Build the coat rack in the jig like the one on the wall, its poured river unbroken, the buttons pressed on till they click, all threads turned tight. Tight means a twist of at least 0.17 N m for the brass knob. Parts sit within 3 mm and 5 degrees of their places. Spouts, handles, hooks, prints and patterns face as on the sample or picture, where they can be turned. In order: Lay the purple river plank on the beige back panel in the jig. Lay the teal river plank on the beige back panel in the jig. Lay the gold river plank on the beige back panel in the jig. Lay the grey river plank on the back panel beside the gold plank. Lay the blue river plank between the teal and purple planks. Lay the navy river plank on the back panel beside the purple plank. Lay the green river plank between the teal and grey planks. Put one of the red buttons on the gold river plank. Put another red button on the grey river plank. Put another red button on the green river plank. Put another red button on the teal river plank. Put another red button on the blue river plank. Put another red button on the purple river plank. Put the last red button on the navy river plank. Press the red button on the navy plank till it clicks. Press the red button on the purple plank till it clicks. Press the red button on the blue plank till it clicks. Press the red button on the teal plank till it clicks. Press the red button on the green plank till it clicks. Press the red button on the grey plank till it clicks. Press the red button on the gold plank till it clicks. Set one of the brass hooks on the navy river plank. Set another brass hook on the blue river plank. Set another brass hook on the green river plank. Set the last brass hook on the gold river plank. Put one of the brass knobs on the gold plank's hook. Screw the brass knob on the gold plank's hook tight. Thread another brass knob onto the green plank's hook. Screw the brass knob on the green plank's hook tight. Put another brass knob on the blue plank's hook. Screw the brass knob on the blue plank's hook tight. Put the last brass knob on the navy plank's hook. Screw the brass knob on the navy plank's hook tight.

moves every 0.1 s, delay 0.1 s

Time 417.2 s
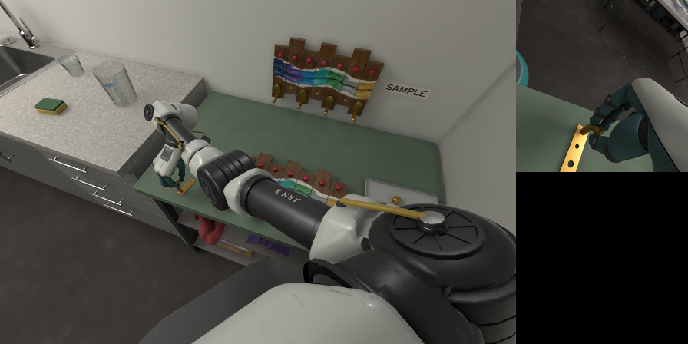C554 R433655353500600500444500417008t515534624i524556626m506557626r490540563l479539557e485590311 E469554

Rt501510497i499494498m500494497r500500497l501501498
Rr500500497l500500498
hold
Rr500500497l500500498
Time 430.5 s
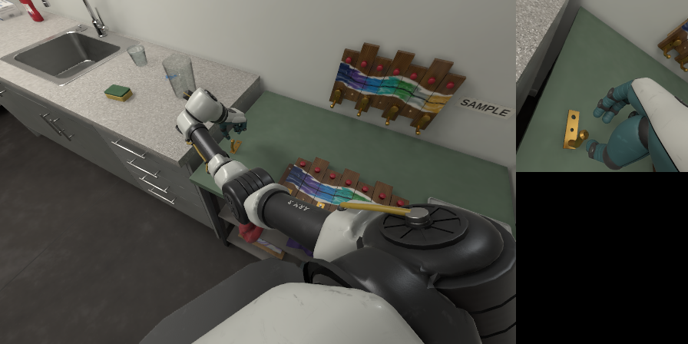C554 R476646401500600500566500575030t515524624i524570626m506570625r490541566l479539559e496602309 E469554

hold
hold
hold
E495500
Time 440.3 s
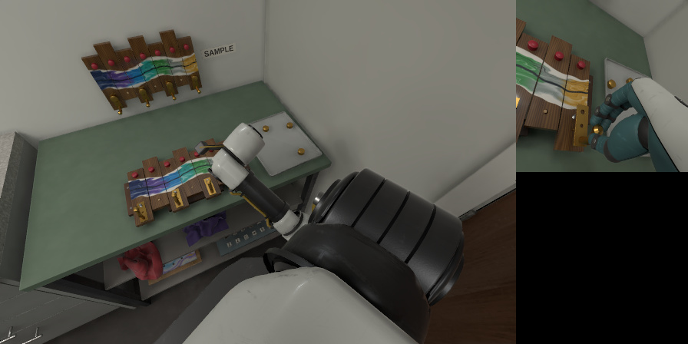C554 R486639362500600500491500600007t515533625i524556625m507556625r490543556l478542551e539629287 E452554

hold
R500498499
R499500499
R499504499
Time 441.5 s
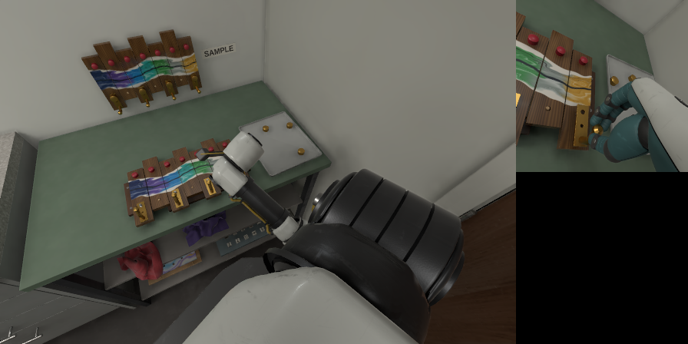C554 R486644361500600502493498600007t515533625i524556625m507556625r490543556l478542551e539630283 E452554

R499502500
R499502499
hold
hold
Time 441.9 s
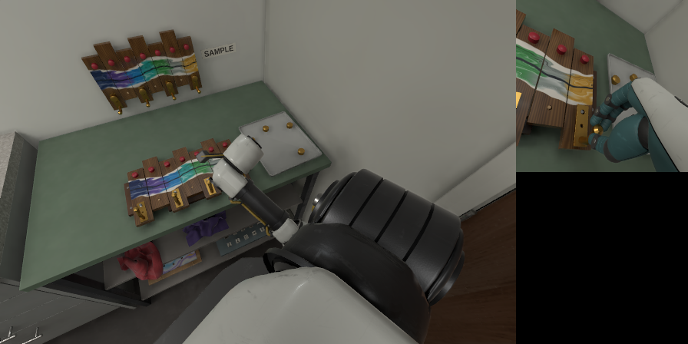C554 R486645361500600502493498600007t515533625i524556625m507556625r490543556l478542551e539630283 E452554

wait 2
R499499500
R499500500
R499501500
R500501499
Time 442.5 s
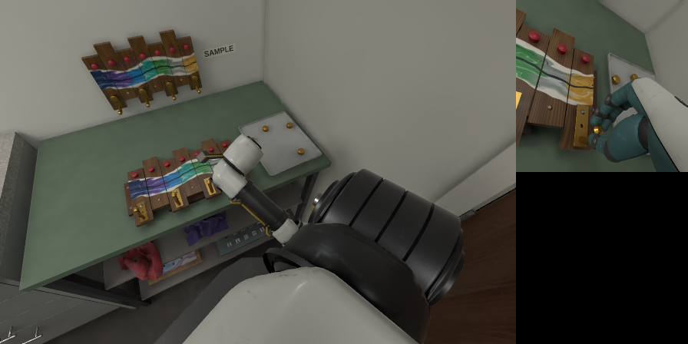C554 R486646361500600502493498600007t515533625i524556625m507556625r490543556l478542551e539630283 E452554

R500501499
R499501499
R499501499t501510497i500496499
R499501499
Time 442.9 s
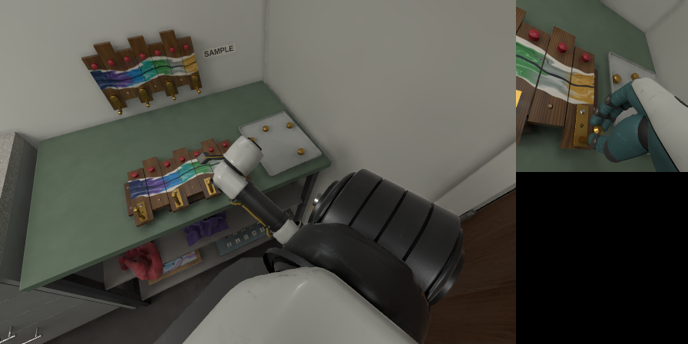C554 R486647361500600502493498600007t515533625i524556625m507556625r490543556l478542551e539630282 E452554

hold
hold
hold
Rt500505499i499498500m499497499
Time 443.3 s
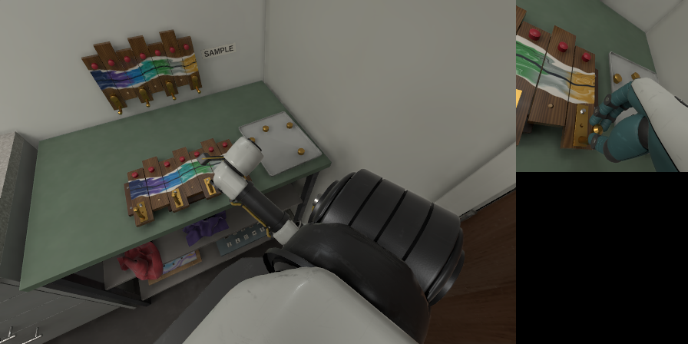C554 R486647361500600502493498600007t516533624i525556626m507556625r490543556l478542551e539630282 E452554

R499498499t499500500i499500500m500499500
R499497499t500498500i500502500m500502500
R499496499t500496500i500504500m501504500
R499490500t500490499i501513499m500512499r500499502l500499501
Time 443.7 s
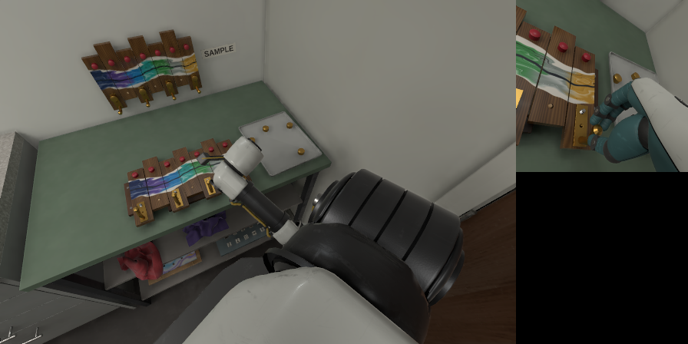C554 R486647361500600502493498600011t516531625i524557626m507558626r490543556l478542551e539630282 E452554

R500484500t500482499i500521499m500521499r500500504l501498505
R505478503499503499500t500487500i500517500m499517500r500499504l501499503
R513477508499507499500i499509500r500497504l501499505
R525486517500512498500m500502500r500498504l501499504
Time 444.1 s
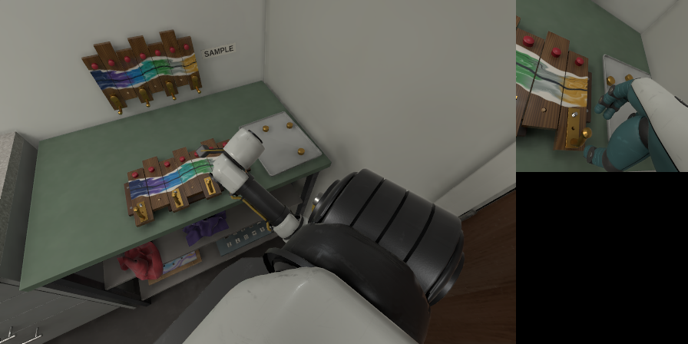C554 R489639363500600501497499600047t515515624i524578625m506578625r490541561l478540555e541628289 E452554

R536497523500517497500r500499505
R541507526499520497500l500500502
R540511526499520497500l500500501
R540513526499520497500t499501500
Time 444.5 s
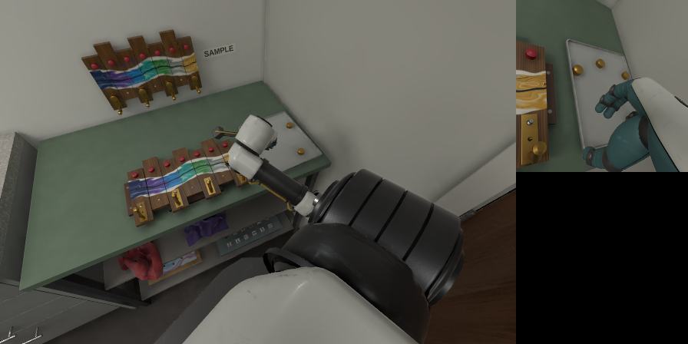C554 R505641373504600499523500597048t516515625i524578625m507578625r490540566l478540559e556619301 E452554

R539513526499520497500
R539514526499520497500
R540514526499520497500
R540514527499520497500
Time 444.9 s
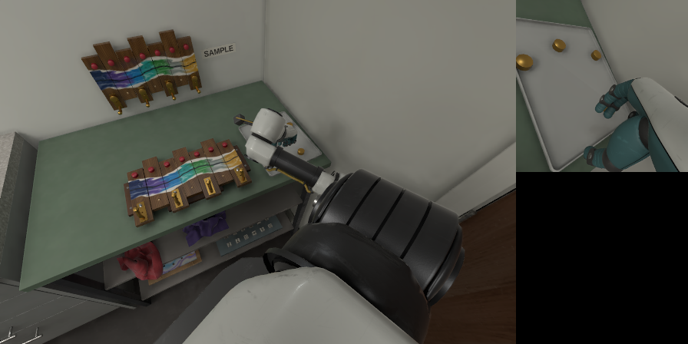C554 R520647383507600496547500588047t515516625i524578625m507578625r490540566l479539559e563612307 E452554

R539513527499520497500
R536511524499518498500
R531510520499515498500
R523507514499511498500
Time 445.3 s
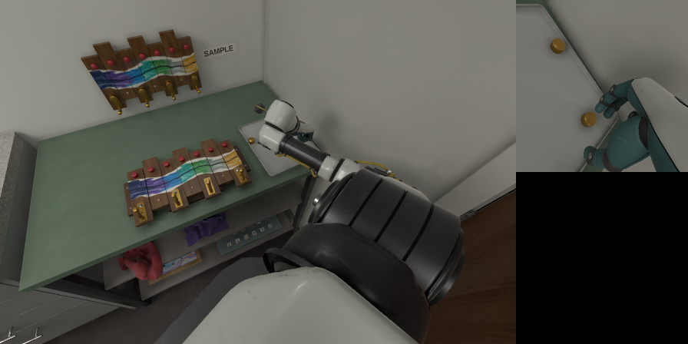C554 R538653394509599491571500570047t515516625i524578625m507578625r490540566l479539559e564606315 E452554

R515504509499508499500
R508501505
hold
hold
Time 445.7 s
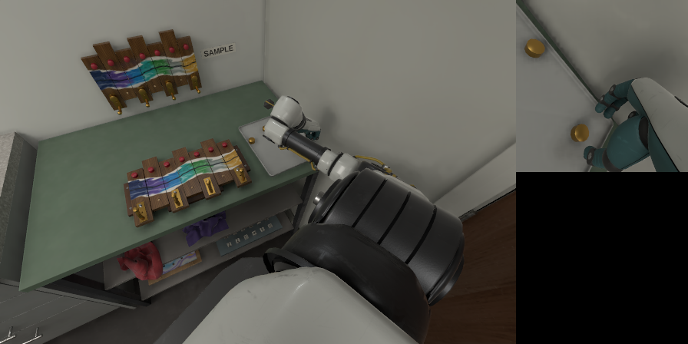C554 R542655397509599489576501565047t515516625i524578625m507578625r490540566l479539559e563605316 E452554

hold
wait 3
R500498498
hold
hold
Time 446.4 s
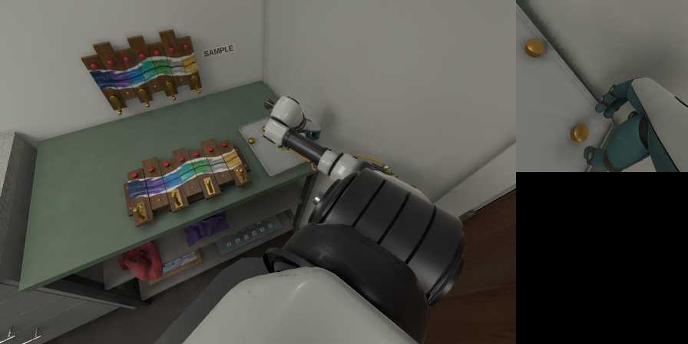C554 R542655397509599489576500565047t515516625i524578625m507578625r490540566l479539559e563605316 E452554

hold
R499507500t500505500i500495500m500495500
R499515500500501499500
R499519499t500505500i500495500m500495500
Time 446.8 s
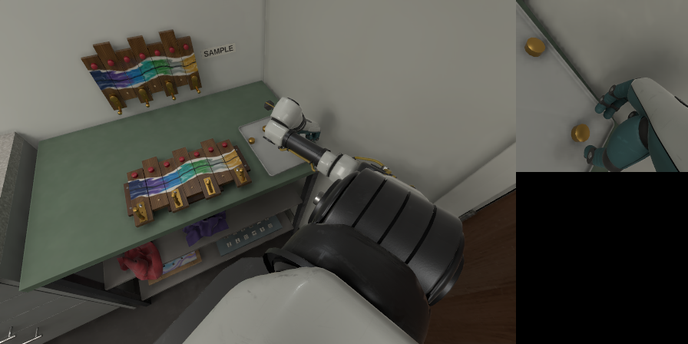C554 R542658397509599489576500565040t515519625i524574625m507574625r490540566l479539559e560608316 E452554

R499517499t500504500i500495500m500495500
R499513499t500504500i500495500m500495500
R499509499t500504500i500495500m500495500
Rt500505500i500495500m500495500
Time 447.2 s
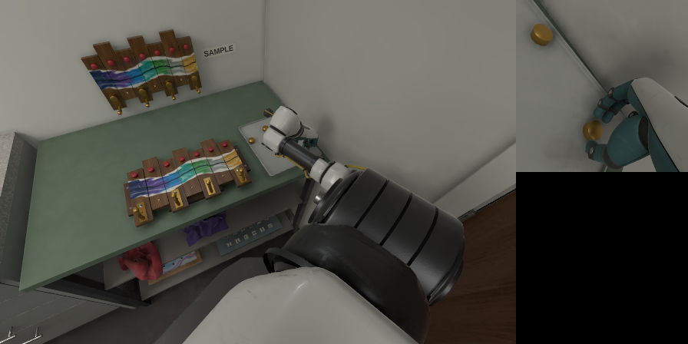C554 R542664397509599489576500565029t515524625i524568625m507568625r490540566l479539559e557611314 E452554

R500500499t500505500i500495500m500495500
Rt500505500i500495500m500495500
Rt500501500i500497500m500495500
Rt500504499i500499499m500499499
Rt501509498i499497499m499498499r500500499l500500499
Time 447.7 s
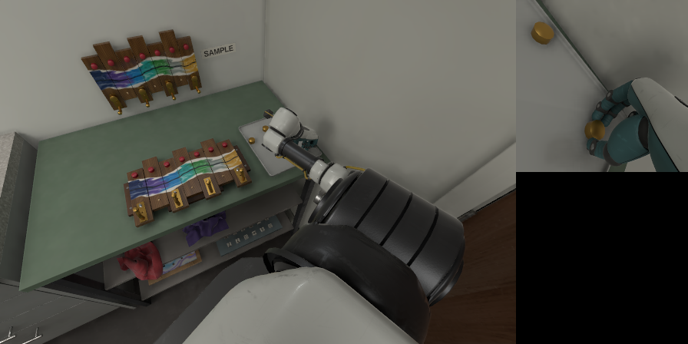C554 R542665397509599489576500565022t515526625i524564625m507563626r490540566l479539559e557611314 E452554

Rt501514497i499496499m499496498r500500497l501500497
Rt501513497i499494499
Ri499493498m500493498r500500497
Ri499492498r500500497l501500498
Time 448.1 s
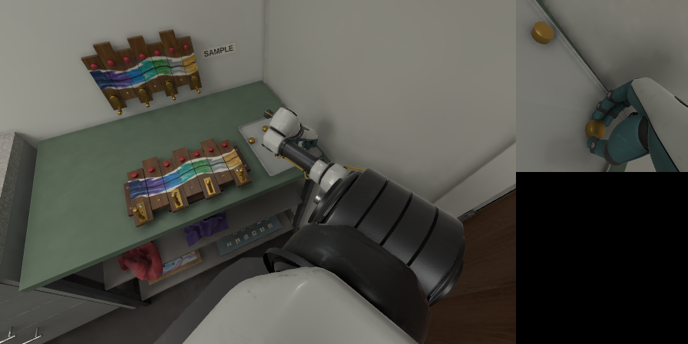C554 R542665397509599489576500565020t515529625i524564626m506564625r490540563l479539556e557611314 E452554

Rl500500498
Ri499493498r500500497l500500498
R499497499l500500498
R494491500500496500500r500501497l500501498
R486482502500490500500
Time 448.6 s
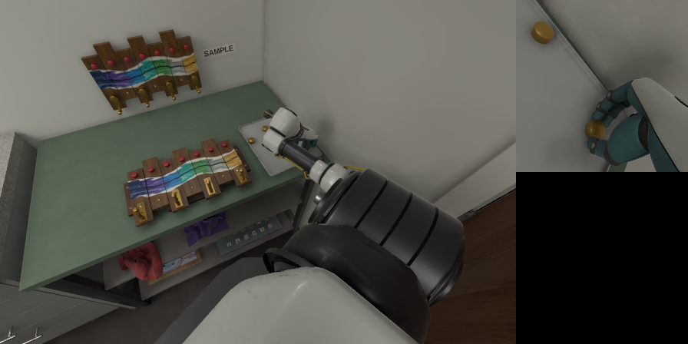C554 R542665397509599489576500565020t515528625i524564625m506563626r490540559l479540554e557611314 E452554

R477480503500482500500
R467483504500474500500t501513496r500501499l500501499
R462489502500470500500
R462491500500469500500
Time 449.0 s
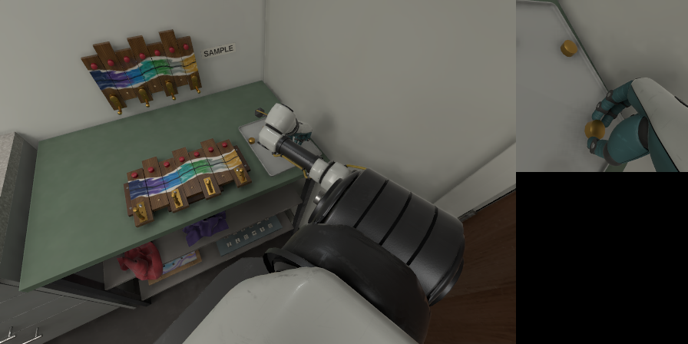C554 R531658399512599492554500584020t515528625i524564625m506563626r490541557l478541552e557611313 E452554

R464492498500469501500r499501499l500501499
R464492496500469501500
R465492493500469501500
R467492490500469500500
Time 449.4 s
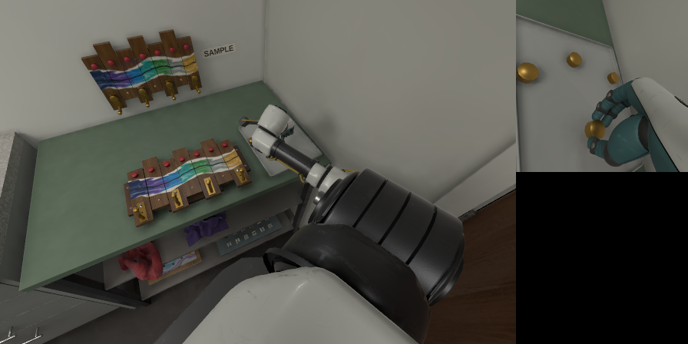C554 R516655398514599498511500599020t515528624i524564625m506563626r490542556l478542551e558613311 E452554

R468492488501469500500
R469492486501469501500
R470492483500468501500
R472491480500468500500
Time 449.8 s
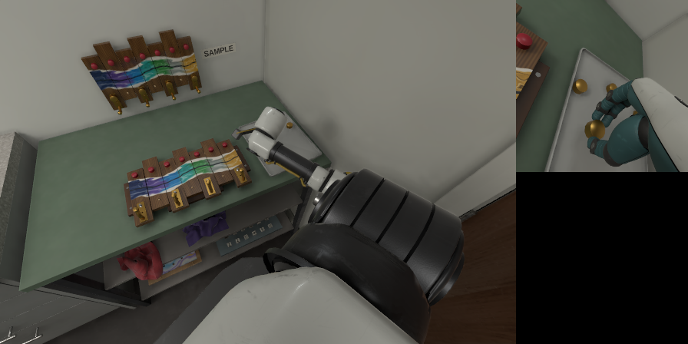C554 R503653393513599505466500594020t515528624i524564625m506563626r490542556l478542551e561612310 E452554

R473492478500469500500
R473492476499469500500
R474492474499469500500
R476493472499469500500
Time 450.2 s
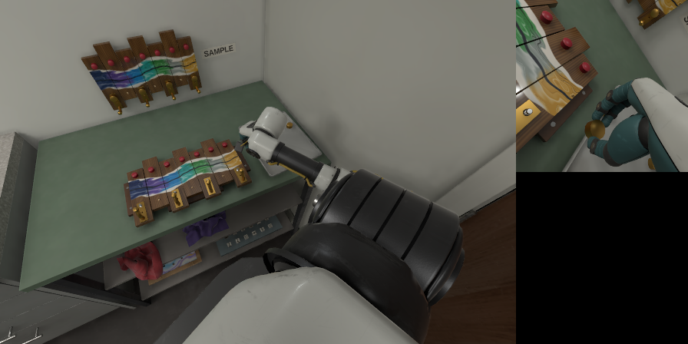C554 R493650386511599510432500574020t515528624i524564625m506563626r490542556l478542551e564610310 E452554

R478497471500470500500t500512497r500501500
R481501472500473501500
R485507477499480501500
R491510485499487500500
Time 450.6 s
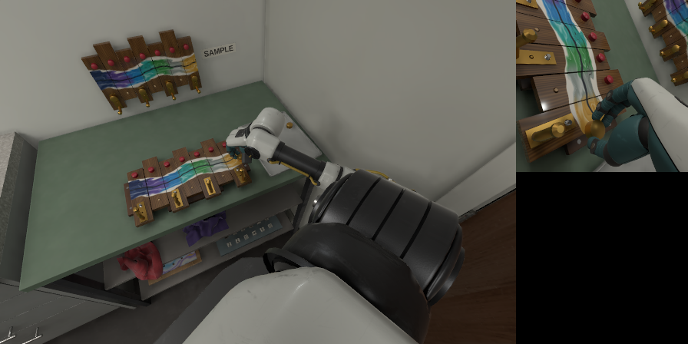C554 R483650373505599514406500535020t515528624i524564625m506563626r490543556l478542551e565610309 E452554

R495509492499494500500
R498504497500498500500
R499500499
R499499499500500500500
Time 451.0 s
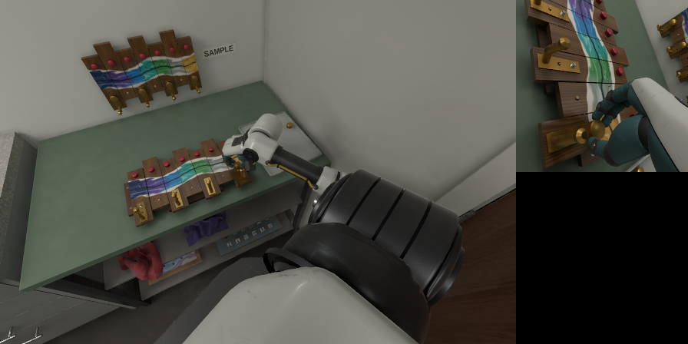C554 R481653370504599514404500527020t515528624i524564625m506563626r490543556l478542551e564611308 E452554

hold
hold
R499501499
R499504498
R499504499
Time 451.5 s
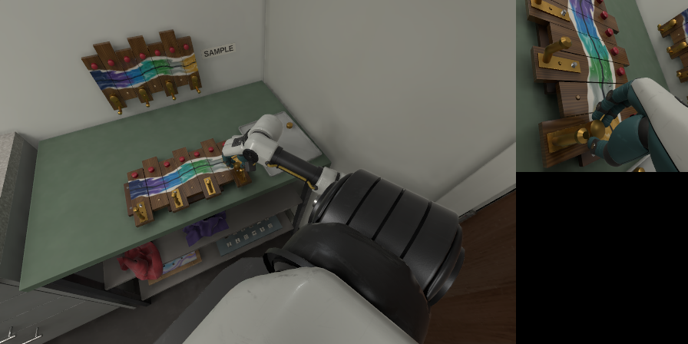C554 R481654370503599513404500527020t515528624i524564625m506563626r490543556l478542551e564612307 E452554

R499502499
R499501500
R500501499
hold
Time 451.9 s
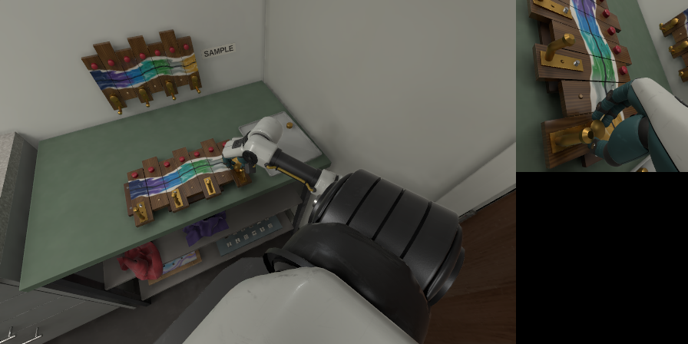C554 R481655370503599514404500527020t514528624i524564625m506563626r490543556l478542551e563613306 E452554

R499499499
R499499499
hold
hold
Rt501506499i499497500m500497499
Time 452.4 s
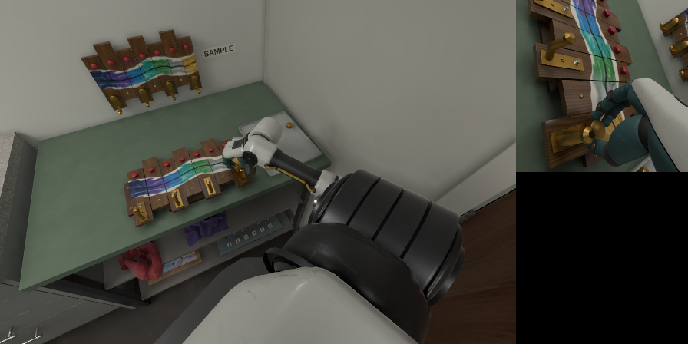C554 R481656370503599514404500527020t514528624i524564625m506563626r490543556l478542551e563613306 E452554

R499499499t500499500i500499500m500499500
Rt500498500i500502500m500502500
Rt500496500i500504500m500504500
Rt500491499i500511499m500512499r500499502l500499501
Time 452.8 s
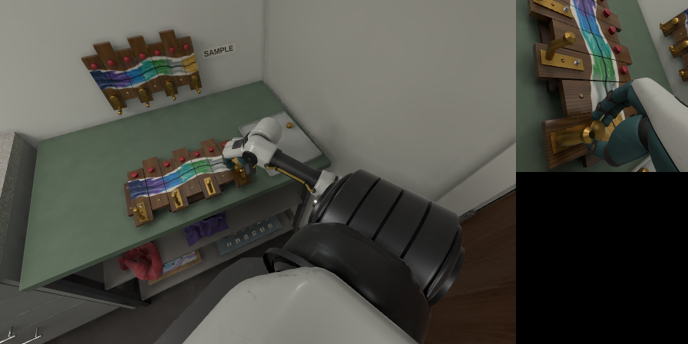C554 R481656370503599513404500527024t514526625i524565626m506565626r490543556l478542551e563613306 E452554

Rt501491500i500510500m500512500r500498504l501498504
Rt501494500m500507500r500499503l500499503
Rm500502500r500499506l501498505
Rl500500503
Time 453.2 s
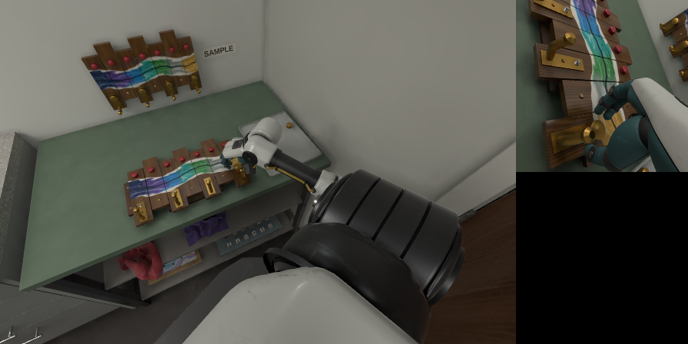C554 R481656370503599514404500527043t515518624i524575626m506576626r490541559l478541554e563613306 E452554

Rr500499505l500500503
R496500500500496499500t500501500r500500502l500500502
R490501501499489499500r500500502
R487501501498484499500
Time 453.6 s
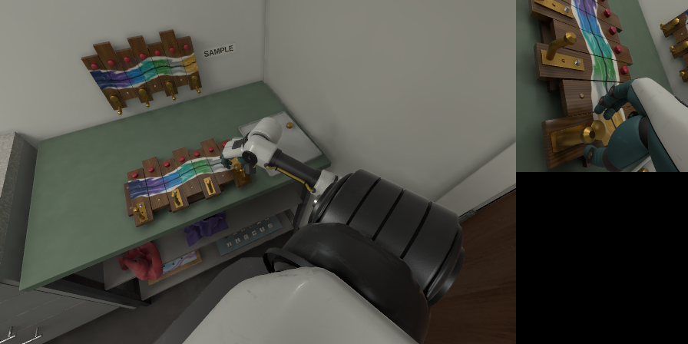C554 R480656370504599513403500523043t515517624i524576626m506576626r490540565l478540558e560614307 E452554

R489500500498482500500l501500501
R492499496498482500500
R494499492498482500500
R495499490497482499500t499508500l500499501
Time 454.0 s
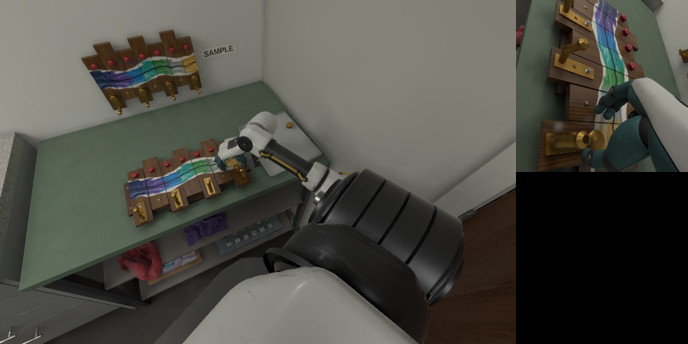C554 R477657370502599511400501501049t516512625i524576626m506576626r490540566l479540559e556614311 E452554

R494499489497482499500t500510500
R492500490498482500500t500512499
R490499492498482500500t500514499
R490499495498482500500t499515499
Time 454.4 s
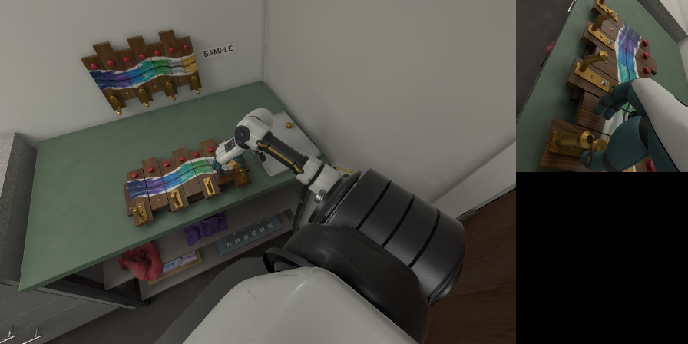C554 R475657366500600508403503476051t516510625i524576626m506576626r490540566l478539560e552614313 E452554

R491498498498482499500t497513498
R494498501498482499500t494509498
R496498502497481499500t493504499
R499499503497481499500t493499500
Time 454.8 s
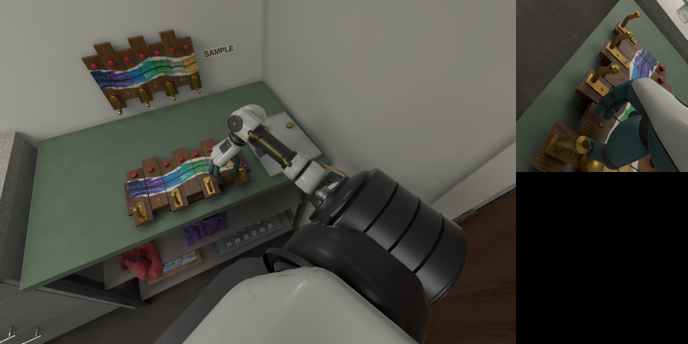C554 R473657365499600505412502452035t518526623i524576626m506576626r490540566l478539560e543615316 E452554

R501499504498482499500t495495501
R504499504498482499500t496492501
R507499504498482499500t498489502
R510499504498486499500t500487502
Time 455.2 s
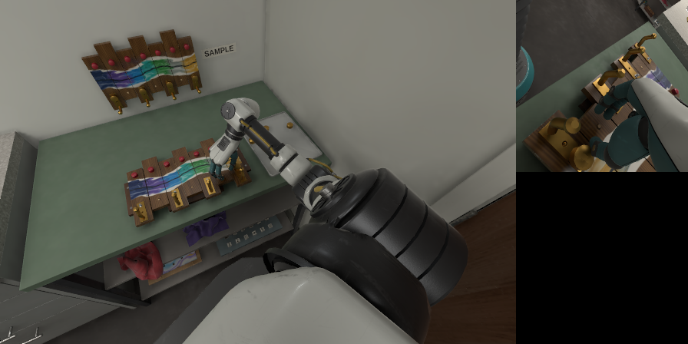C554 R473657366499600501430500428032t512529622i524576626m506576626r490540566l478539560e532613321 E452554

R512499504t501485502
R513500502t504484502
R513500499t506486501
R513500495t510489501
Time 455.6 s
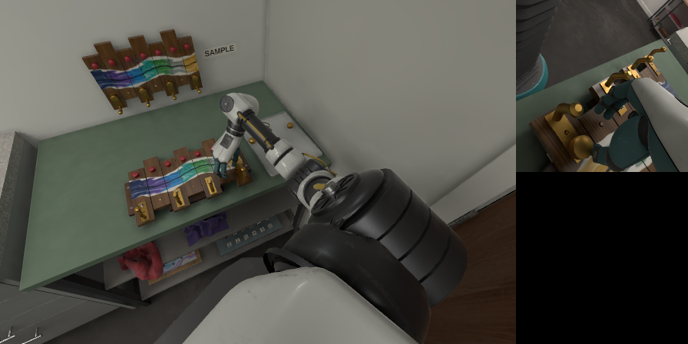C554 R477656367499600500438499422044t506517624i524576626m506576626r490540566l478539560e533612322 E452554

R510500491t512496501
R506500489500500499500t512503501
R501499488t508507500
R497499489t504509500
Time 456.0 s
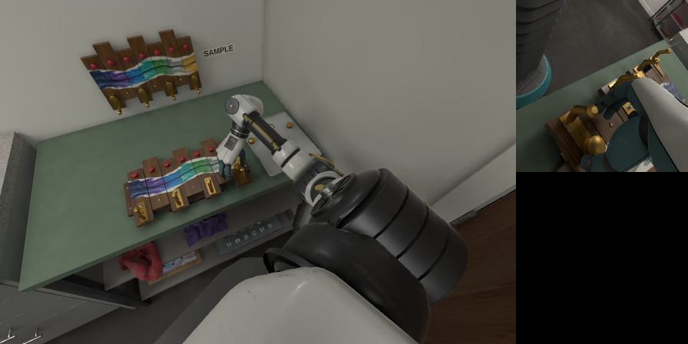C554 R479657365500600500438500422054t518507625i524576626m506576626r490540566l478539560e536612321 E452554

R494499490500501500500t501510500
R492498494t498511500
R490498497t496511499
R490499500t494508499
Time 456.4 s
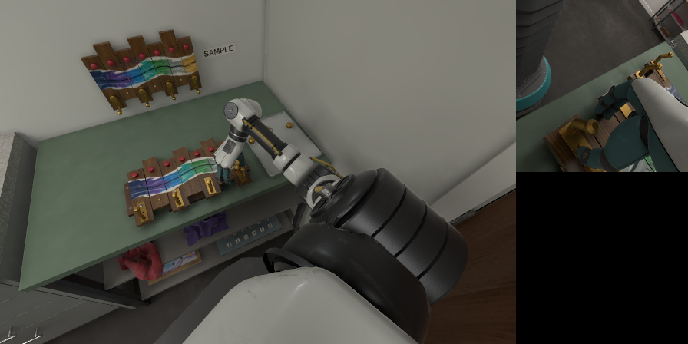C554 R478657362500600500437500422047t523514625i524576626m506576626r490540566l478539560e536613320 E452554

R490499503t492504499
R493499507t491501500
R496499509t491498500
R499500510t492495501
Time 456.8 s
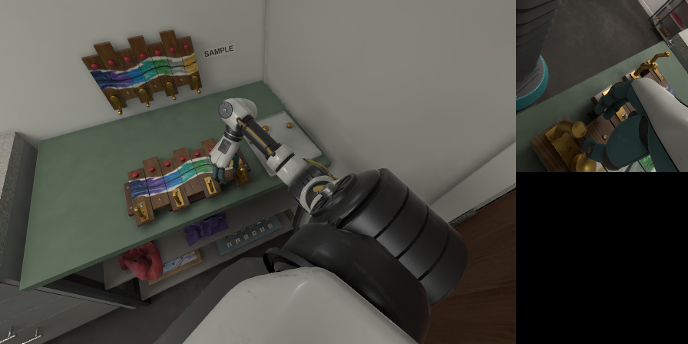C554 R474657363500600500437500422035t518526623i524576626m506576626r490540566l478539560e531614321 E452554

R503500509t494492501
R506499508t497490501
R509499506t500489501
R511499503t503488501
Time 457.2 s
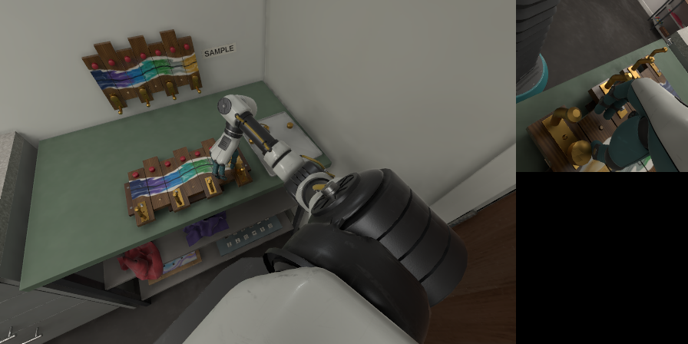C554 R475657366499600500438499422036t509525623i524576626m506576626r490540566l478539560e530612322 E452554

R513500499t506489501
R512499495t509492501
R510499491t512497501
R506499489t511502501
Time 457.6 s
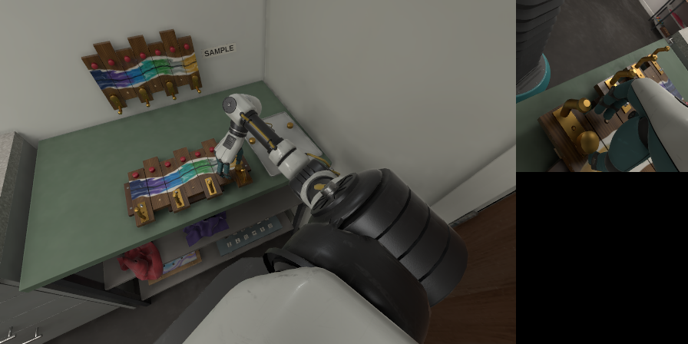C554 R478657366500600500438500422050t508511624i524576626m506576626r490540566l478539560e534612322 E452554

R502499488t510507501
R497499489t507510501
R494498490t503513500
R491498493t499514500
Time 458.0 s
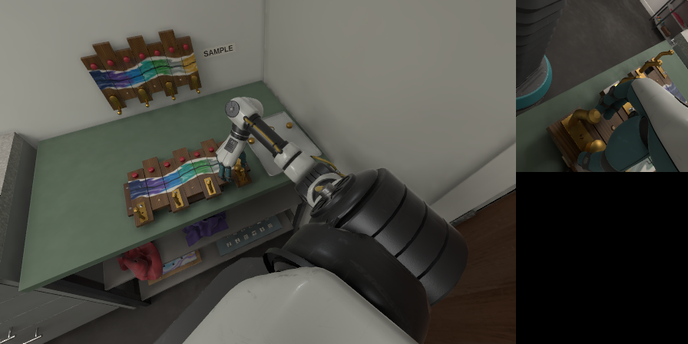C554 R479657363500600500437500422053t520508625i524576626m506576626r490540566l478539560e537613320 E452554

R489499496t496513499
R489499500t494510499
R490499503t492506499
R492499507t490501500
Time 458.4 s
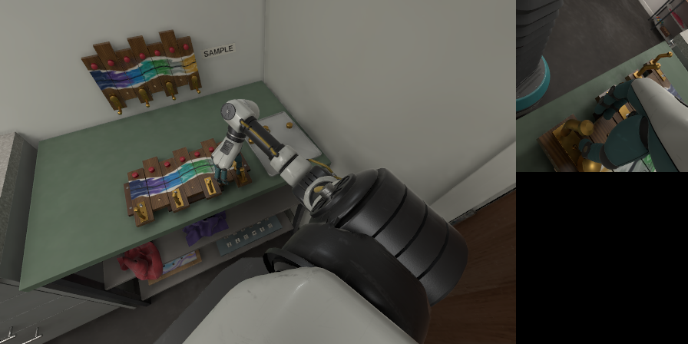C554 R475657362500600500437500422037t523524624i524576626m506576626r490540566l478539560e533614320 E452554

R496499509t490497500
R500499509t492494500
R503500509t495492500
R506499507t498490501
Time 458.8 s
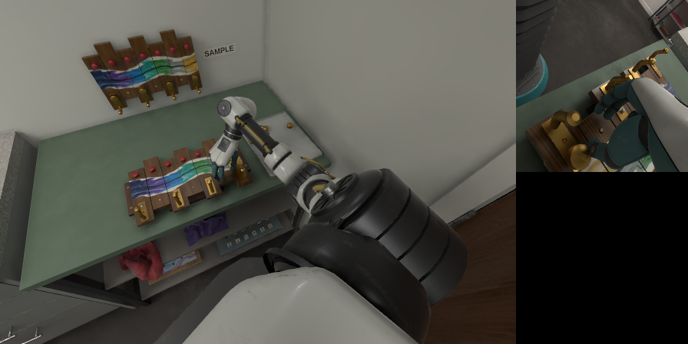C554 R474657365500600500437500422034t513527623i524576626m506576626r490540566l478539560e531613321 E452554

R509499505t501490501
R512499504t503491501
R517499506t505492501
R517499505t507494501
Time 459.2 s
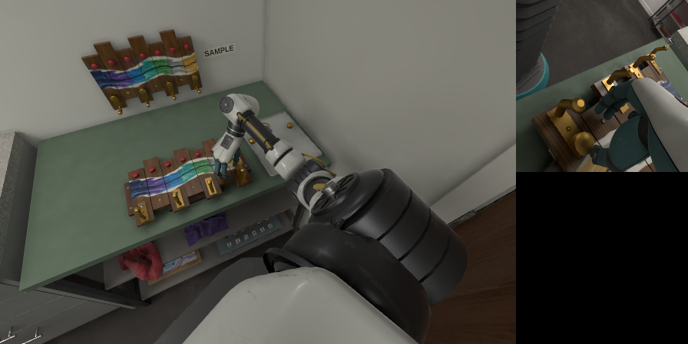C554 R477657367499600500438500422042t508519623i524576626m506576626r490540566l478539560e532612322 E452554

Rt507498501
R502498500t502502501
Rt500504500
hold
